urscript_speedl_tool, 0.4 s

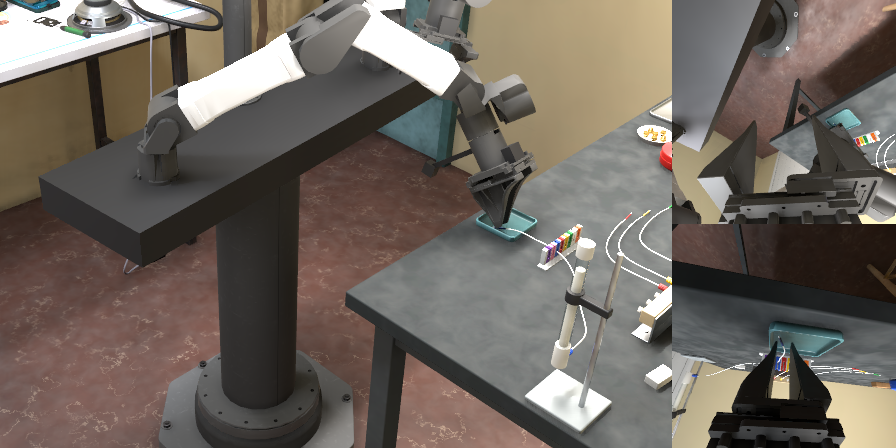R 316 878 1333, 46 77 -44, 66 4 75, 18. L 179 689 1508, -19 96 -22, 98 21 6, 75. Camera 898, 2 56 83, 100 -4 0

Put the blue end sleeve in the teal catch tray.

speedl(in_tool([0.005, -0.008, -0.004, 0.03, 0.03, -0.02]), a=5) # right
rq_move(195) # right
speedl(in_tool([0.000, 0.000, 0.000, 0.00, 0.00, 0.00]), a=5) # left
rq_move(0) # left
